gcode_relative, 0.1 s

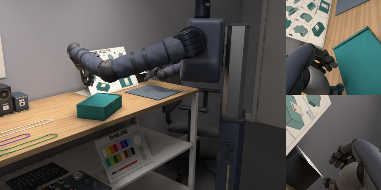R 493 -661 962, 43 -77 -48, 50 -24 84, 28, tips 15 25 124, 21 68 125, 4 69 125, -12 68 122, -28 71 109. L 615 19 1014, 0 0 -100, -6 100 0, 35, tips 15 -22 124, 21 -72 125, 4 -72 125, -13 -73 122, -27 -75 109. Base. Camera -121 1450 1418, 28 -92 -28, -96 -29 -1

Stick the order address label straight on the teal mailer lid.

T1 G91 G1 X7.1 Y-9.7 Z-8.5 A-0.8 B-1.7 C0.0 S28.7
T2 G91 G1 X0.0 Y0.0 Z0.0 A0.0 B0.0 C0.0 S35.5
